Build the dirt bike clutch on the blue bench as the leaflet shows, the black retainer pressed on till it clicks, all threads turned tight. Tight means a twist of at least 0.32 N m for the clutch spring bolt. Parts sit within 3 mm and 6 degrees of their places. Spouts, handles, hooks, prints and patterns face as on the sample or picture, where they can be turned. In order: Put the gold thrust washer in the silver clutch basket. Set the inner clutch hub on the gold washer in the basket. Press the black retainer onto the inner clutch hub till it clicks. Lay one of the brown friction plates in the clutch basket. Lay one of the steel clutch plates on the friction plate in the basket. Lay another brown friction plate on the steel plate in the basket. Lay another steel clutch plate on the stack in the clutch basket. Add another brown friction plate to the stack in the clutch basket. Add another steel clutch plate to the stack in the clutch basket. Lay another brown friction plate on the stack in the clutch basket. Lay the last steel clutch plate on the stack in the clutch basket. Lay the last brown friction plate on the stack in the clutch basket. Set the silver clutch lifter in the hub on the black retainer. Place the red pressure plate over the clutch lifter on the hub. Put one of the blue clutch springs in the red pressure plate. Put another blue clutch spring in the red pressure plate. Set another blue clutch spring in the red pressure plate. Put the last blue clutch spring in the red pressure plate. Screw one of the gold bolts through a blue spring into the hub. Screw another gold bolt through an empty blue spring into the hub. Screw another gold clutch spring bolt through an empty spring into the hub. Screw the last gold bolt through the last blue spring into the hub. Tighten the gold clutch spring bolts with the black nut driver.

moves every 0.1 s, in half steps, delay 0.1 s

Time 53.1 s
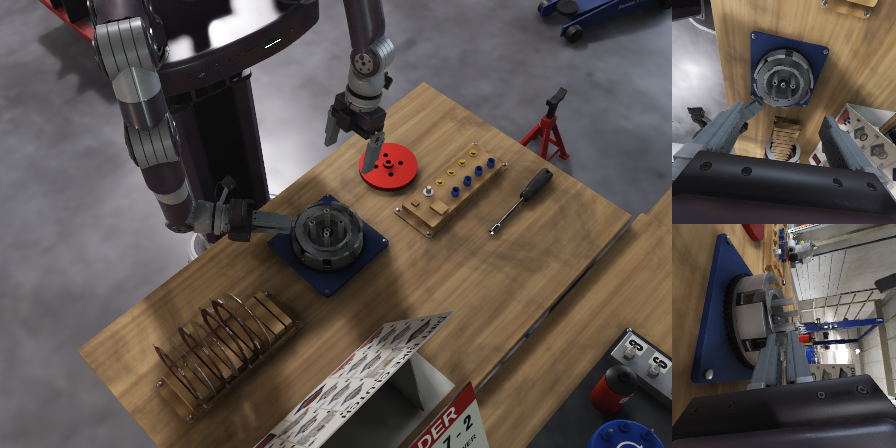C555 R472809467598518501518402501012e416731462 L501767479481596481571500429094e496653525

R514502503
R508506501
hold
R506506502
R504504501
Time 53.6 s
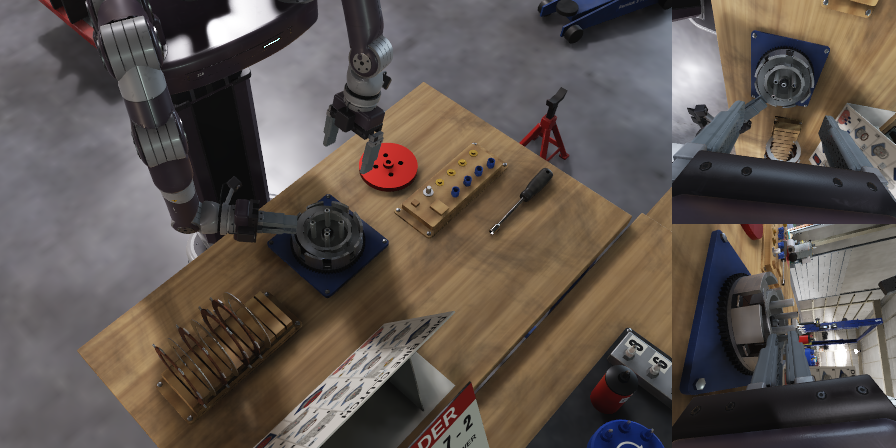C555 R473810467598518501518402501011e417731462 L500767479481596481571500429094e496653525

R501502503
R499502504
R494500504
R490498503
R484496503
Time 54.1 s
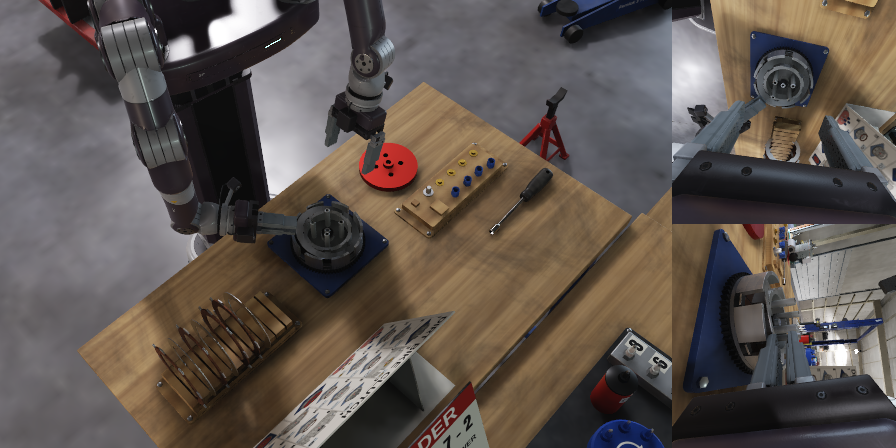C555 R472810467598518501518402501012e415732462 L501767479481596481571500429094e496653525

R478494503
R477494505
R486496504
R496498501
hold
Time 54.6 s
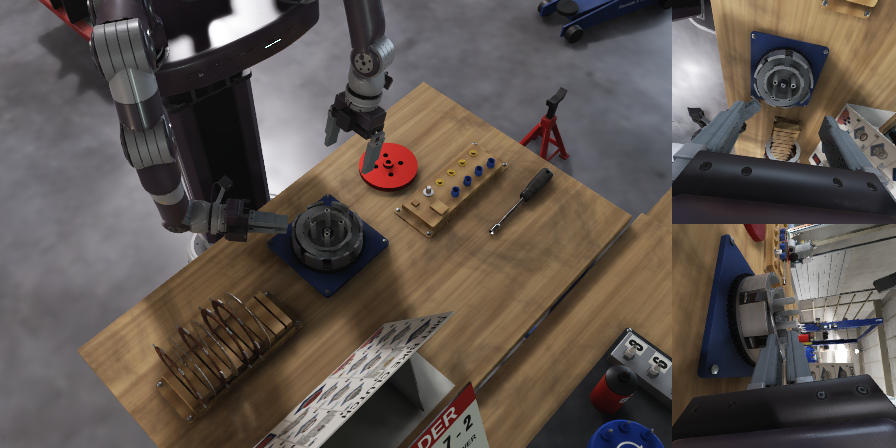C555 R468810468598518501518402501012e411731461 L501767479481596481571500429094e496653525

hold
R515496501
R529494502
R531496502
R527500503
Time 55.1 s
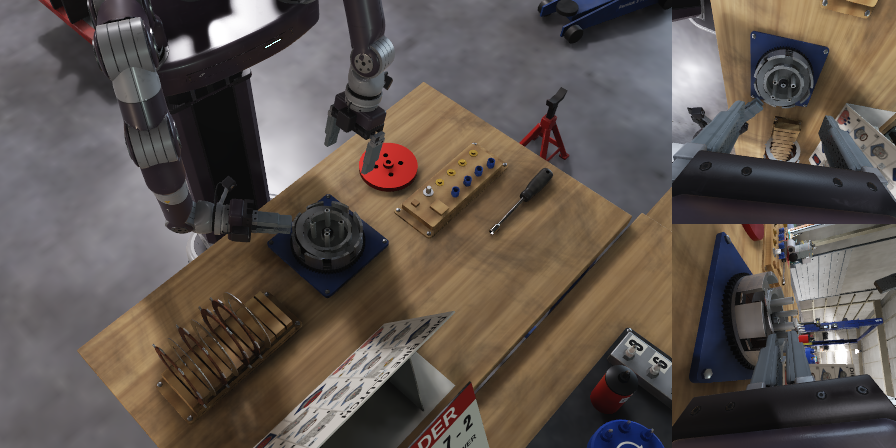C555 R472809467598518501518402501012e416730462 L501767479481596481571500429094e496653525

R514504503
R504504501
R497504501
R495504502
R492502504
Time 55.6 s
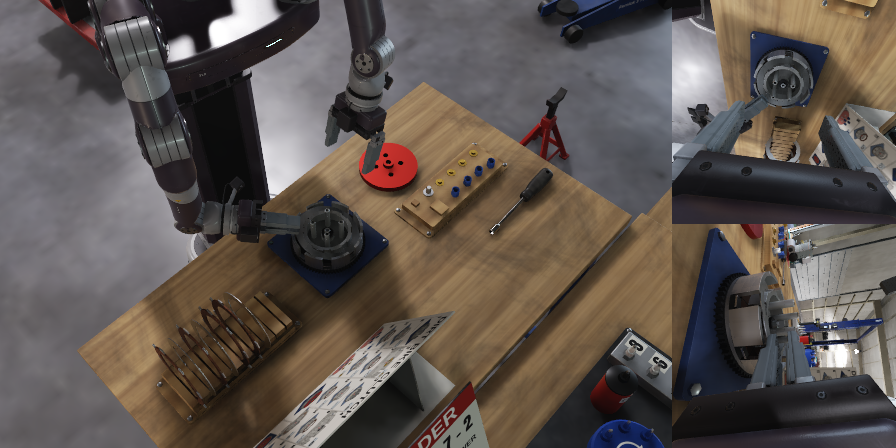C555 R474810467598518501518402501011e418732463 L501767479481596481571500429094e496653525

R492500504
R491498501
R491498501
R489496502
R484494503e482498504
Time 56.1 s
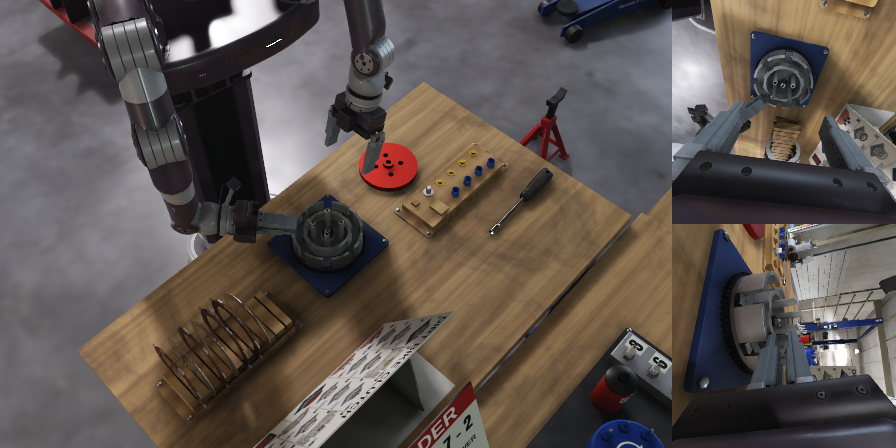C555 R472811467598518501518402501012e415732462 L501767479481596481571500429094e496653525

R480494504e478498503
R478494501
R485496501
R495498502
hold
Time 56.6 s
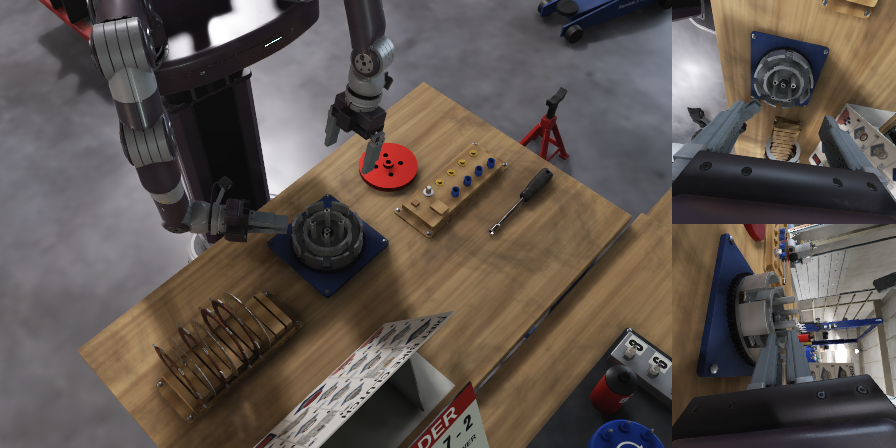C555 R468810467598518501518402501012e411731462 L501767479481596481571500429094e497653524

hold
R480490495492502504500
R458482488482504509500
R440478473466506520500
R430476459450508529503
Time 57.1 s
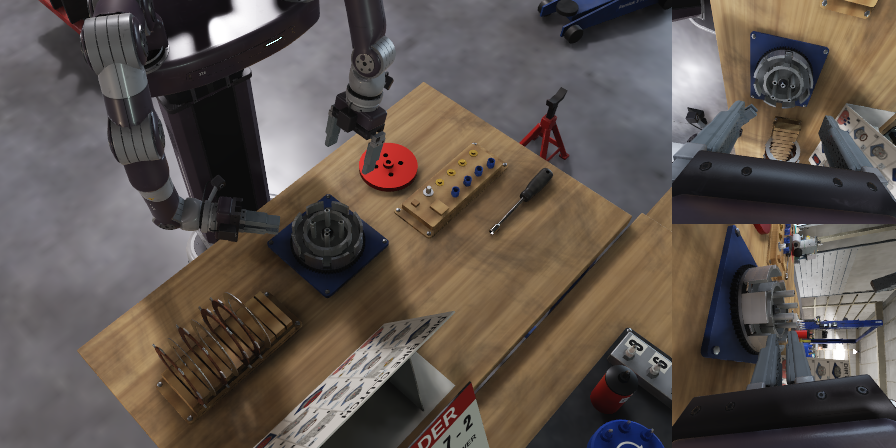C555 R460807464597525495525404514012e403724460 L501767479481596481571500429094e497653524

R428474450441508535500
R430476444440508534500
R433480437439508536500
R438484428439510536500
R445488420439510536500
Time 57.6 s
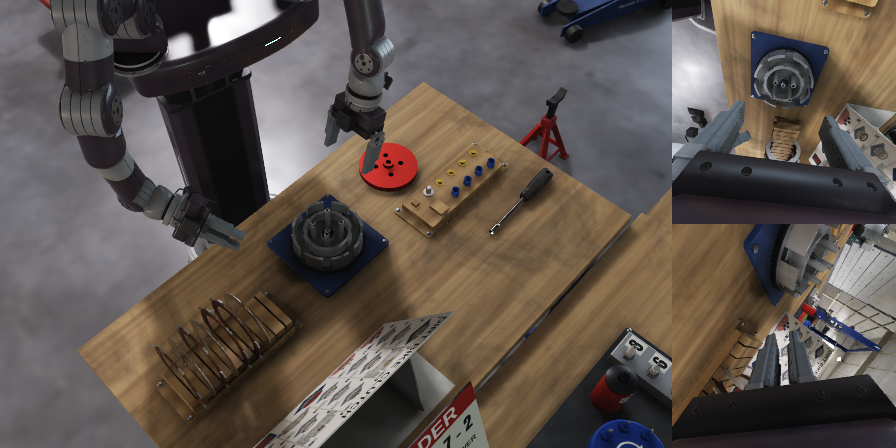C555 R442801447585543468553437557015e391708461 L501767479481596481571500429094e497653524

R449492415439510536503
R455494410439510536500
R458494412441510535500
R467496429452510528500
R476496447465508522500
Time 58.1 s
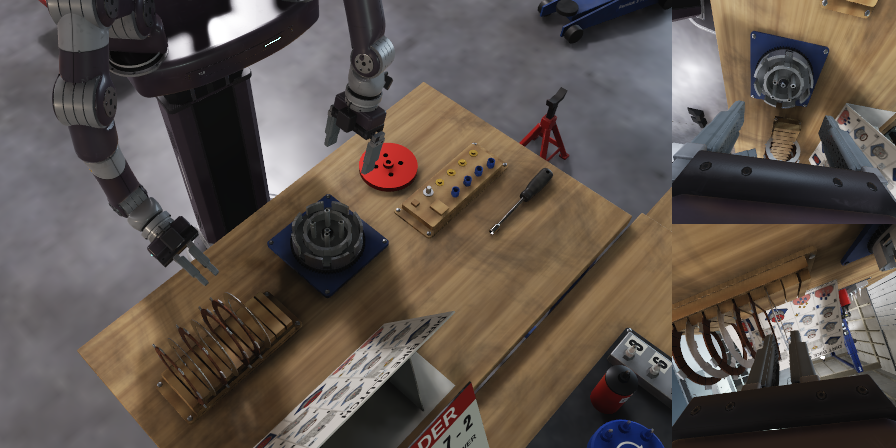C555 R431800424569540439569490572018e390708463 L501767479481596481571500429094e497653524

R486496472479504512500
R496498494492502504500
R499498502
hold
hold
hold
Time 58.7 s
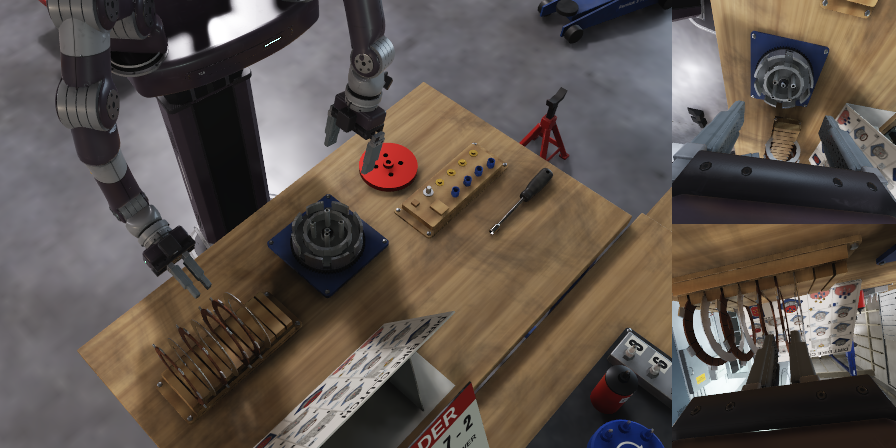C555 R429800420565538435571500571018e391709463 L501767479481596481571500429094e497653524

R511504491500500500497
R521508482500502500497
R522510478
R519510481500500500497
R512506489
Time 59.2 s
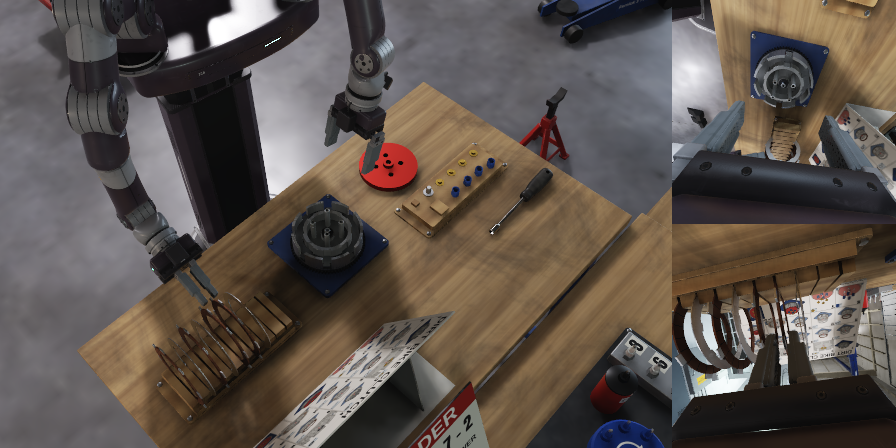C555 R434802416565538434571500570012e395712462 L501767479481596481571500429094e497653524

R504500495499500502488
hold
R501496504
R501480504
R499456502
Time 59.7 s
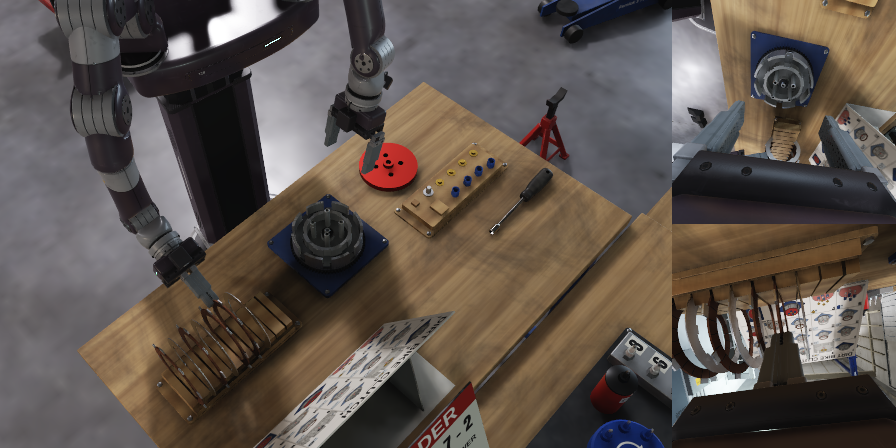C555 R434801415565539434571500570002e396710462 L501767479481596481571500429094e497653524

R500426500
R501402503 Le497506508
R501390503
R501386503
R502386501
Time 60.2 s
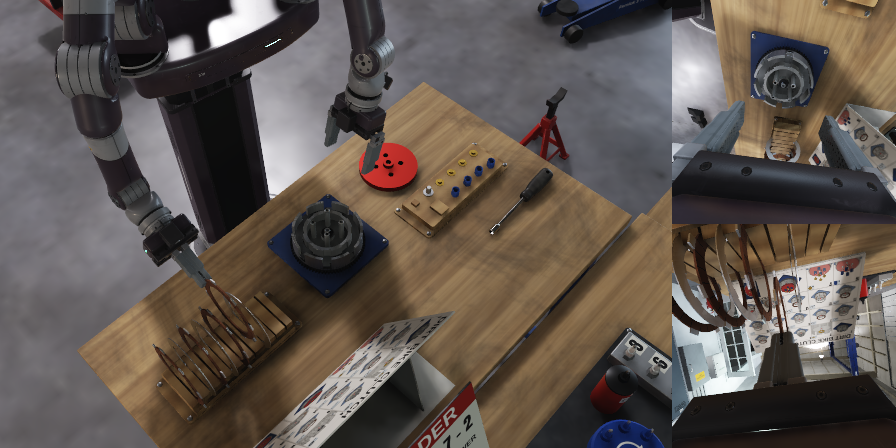C555 R434777415564539434571501570002e396686466 L501767479481596481571500429094e496653525

R507392504501498496500
R522424529515496488500
R538458555530494481500
R550490570541492474500e515474512
R554508576546492469500e515496501
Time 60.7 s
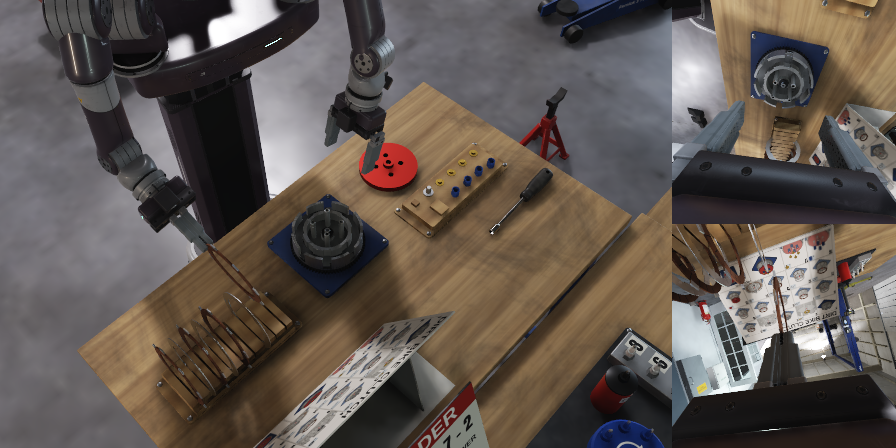C555 R441760425571543444568478570002e398668474 L501767479481596481571500429094e496653525

R554518578551492469500
R552524577550492471500
R552532575548492470500
R553540573549490468500
R552550569551490469500
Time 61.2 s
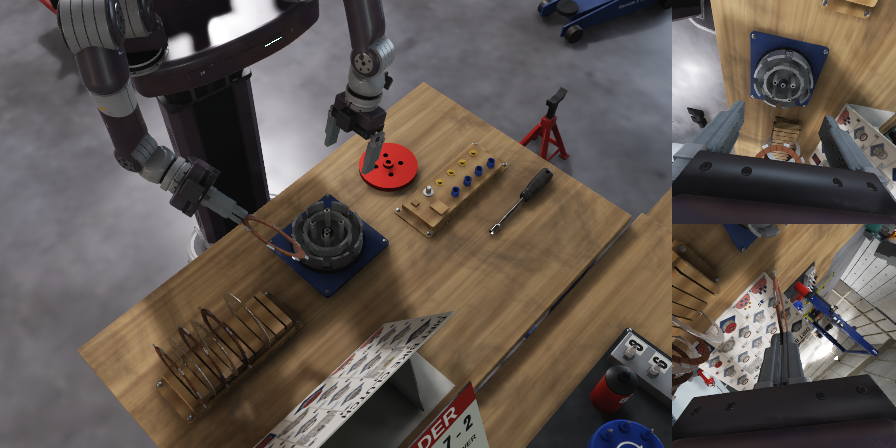C555 R455768445586542470552433553002e403676468 L501767479481596480571500429094e496653525

R549560566550492471500
R549570561550492471500
R549578559550492471500
R548580557550494471500
R544582555548494472500
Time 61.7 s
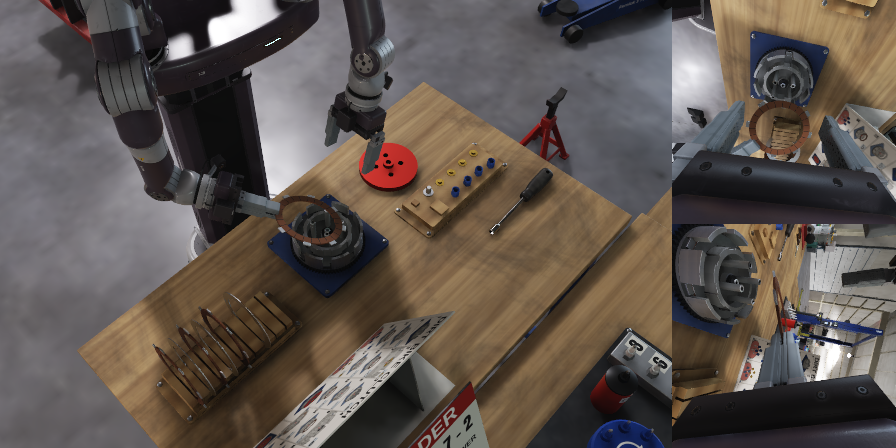C555 R469788461596526493527405516002e413704461 L501767479481596480571500429094e496653525

R533576545532496479500
R519568532518498489500
R509556518
R503544510
R501524504
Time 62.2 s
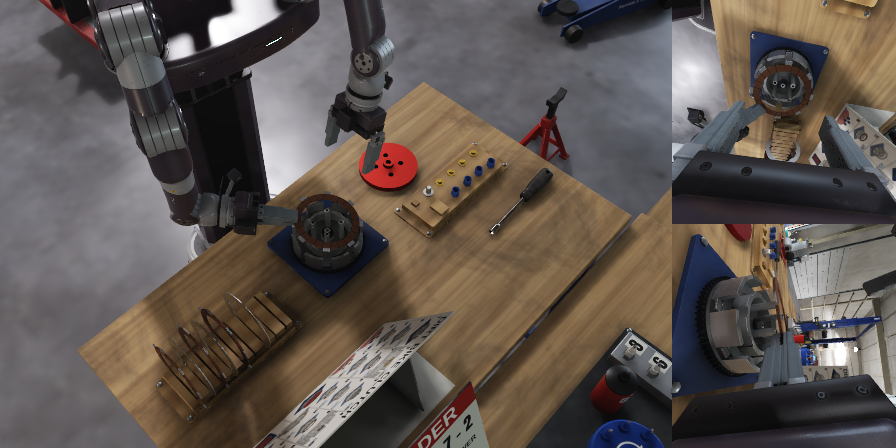C555 R474805468598517499517402500002e417727463 L501767479481596480571500429094e496653525

hold
hold
hold
R499500502
R499506502
R499510502500498500500
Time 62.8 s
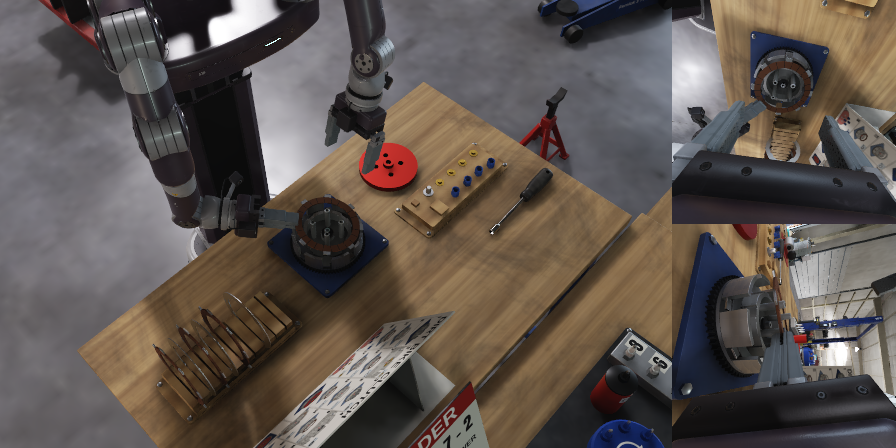C555 R474807468598518499518402500002e417728464 L501767479481596481571500429094e496653525

R499510502
R499510502
R499508502
R499508502
R499508502
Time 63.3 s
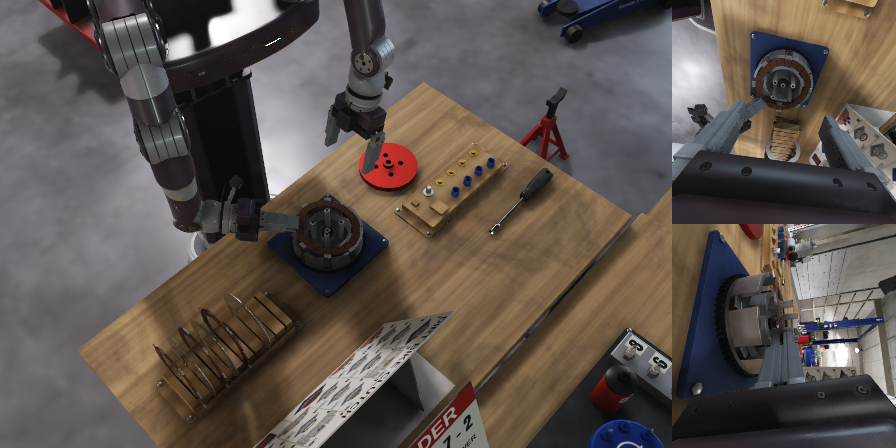C555 R474810468598518500518402500002e417731464 L501767479481596481571500429094e496653525

hold
hold
hold
R499498502500500500510
hold
hold
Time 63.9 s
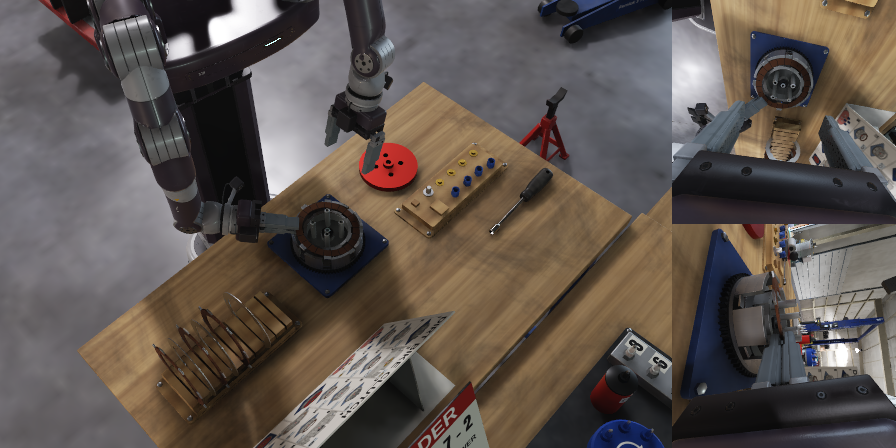C555 R474811468598518500518402500012e417732464 L501767479481596481571500429094e496653525

hold
hold
hold
R486496504
R471492505
R461488503
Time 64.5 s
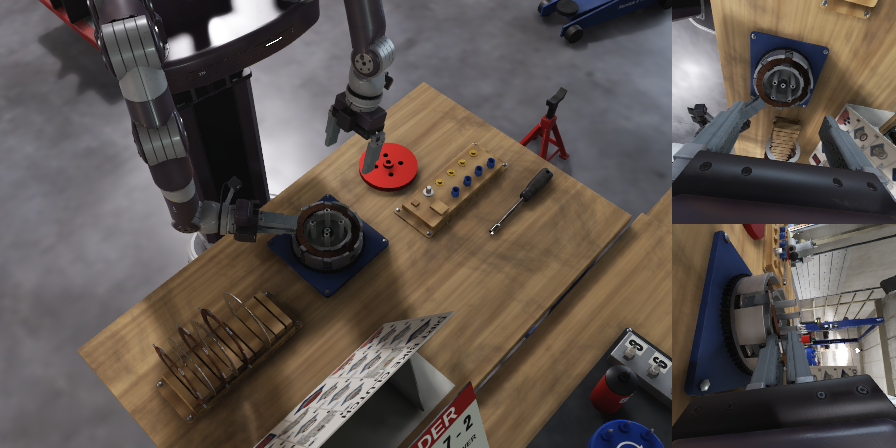C555 R471810468598518500518402500012e414731463 L501767479481596481571500429094e496653525

R456484500497500501500
R449478489486500510500
R443472476471500522503
R441470467461498533500
R444470460455498538500
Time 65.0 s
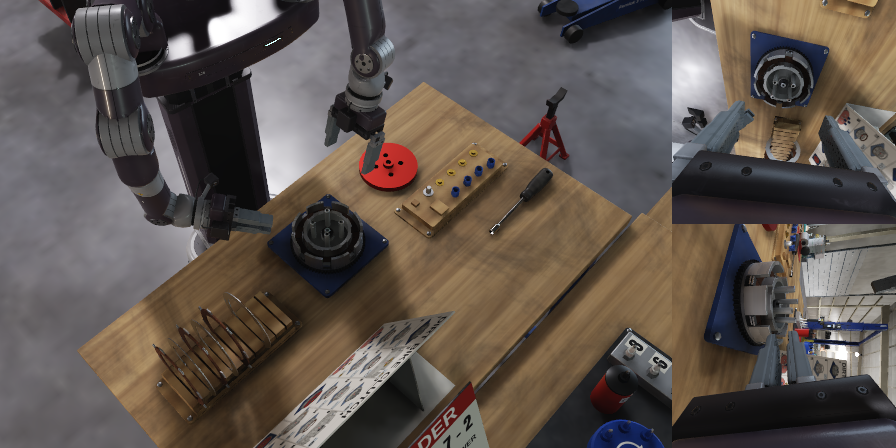C555 R457804463595532495532407518015e401718459 L501767479481596481571500429094e496653525

R447470452452498541500
R449472445450498542500e485412518 Le499500502
R456478438450498540500
R460482431452500541500
R467486425452500543500
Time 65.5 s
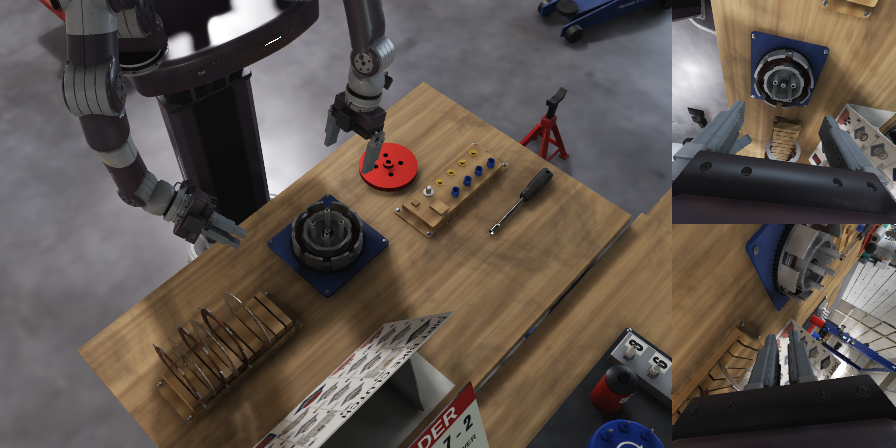C555 R444798446579557475560441555015e397696463 L501767479481596481571500429094e496653525

R472488421450498542503
R475490418450498540500
R477490420453500539500
R482492437461502533500
R488492456473502524500e516498503
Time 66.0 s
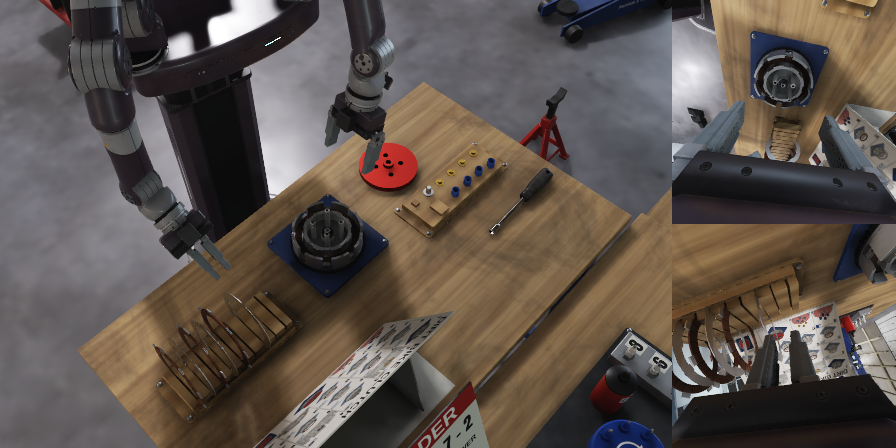C555 R438796426558564450570491570018e402690467 L501767479481596481571500429094e496653525

R494494475485500514500e510498497
Re505500498
hold
hold
R508508494498502499497
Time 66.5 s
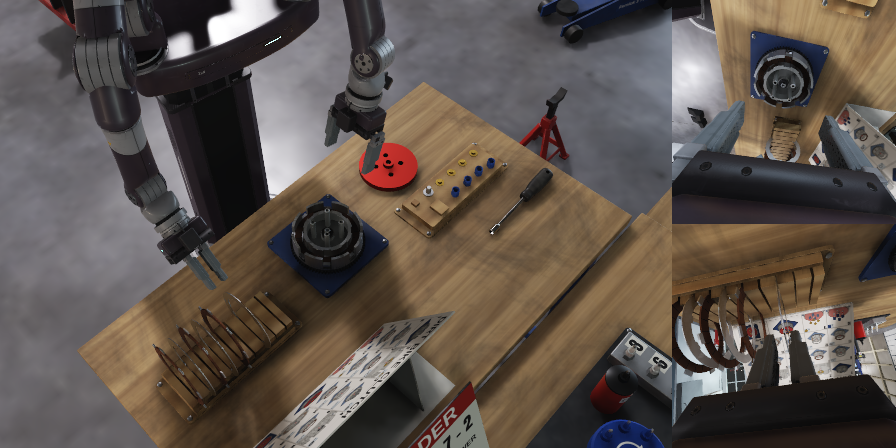C555 R437795422555564446571500571018e403690467 L501767479481596481571500429094e496653525

R515518486
R518520483
R516516484500500500497
R510510491
R503504497500500500488
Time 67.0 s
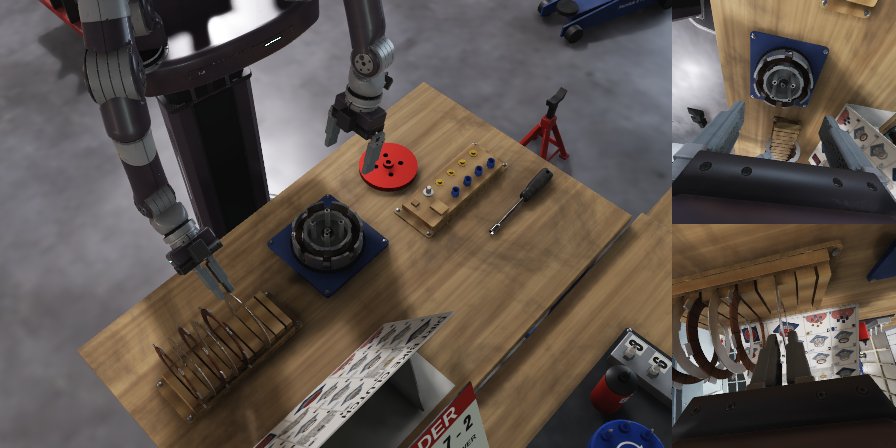C555 R441800418554564445571500570012e406696465 L501767479481596481571500429094e496653525

hold
R499494502
R501476503
R501454503
R499430502
